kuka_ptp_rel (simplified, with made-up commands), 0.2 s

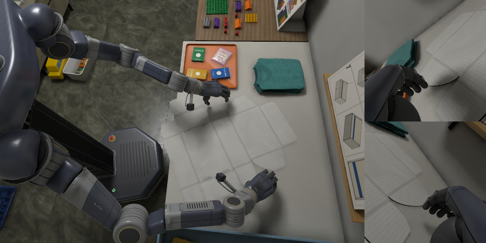R joints 43 61 -66 42 91 -42 -50, 700 -324 40, 23 12 -97, 87 42 26, 70, tips 15 5 124, 21 90 126, 4 89 125, -12 90 122, -28 92 108. L joints 19 42 -66 77 1 -58 49, 627 50 37, 25 -1 -97, -96 7 -25, 69, tips 15 -5 125, 21 -89 126, 4 -89 125, -12 -90 122, -28 -92 108. Torso joints 528. Base. Camera 466 -392 901, -1 40 -92, 98 -16 -8

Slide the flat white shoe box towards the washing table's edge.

R: PTP_REL {A1 -0.57, A2 -1.30, A3 0.49, A4 -1.05, A5 0.25, A6 0.89, A7 -1.76}
R: GRIP(70.1)
L: PTP_REL {A1 0.54, A2 -0.70, A3 -1.26, A4 -0.98, A5 -0.89, A6 1.60, A7 1.12}
L: GRIP(69.3)
SET_torso({t1 1.0})
